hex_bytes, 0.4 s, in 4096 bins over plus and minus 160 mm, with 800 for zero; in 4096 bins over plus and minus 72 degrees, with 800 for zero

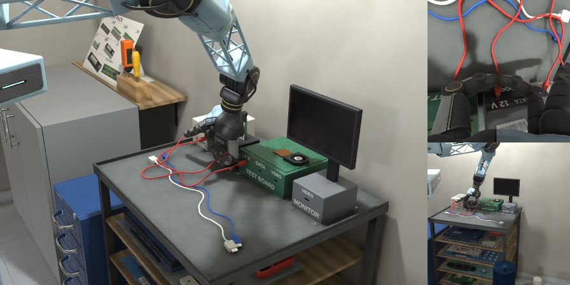R 11 639 1314, -21 96 18, -56 -27 79, 0, tips 0 -12 158, 30 123 158, 0 7 160, -30 126 155. Base. Camera 676, 0 41 91, 100 0 0

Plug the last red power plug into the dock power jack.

78881C7C27FE80A7D1FFF80080080080080B7F2800800800800800800800800800
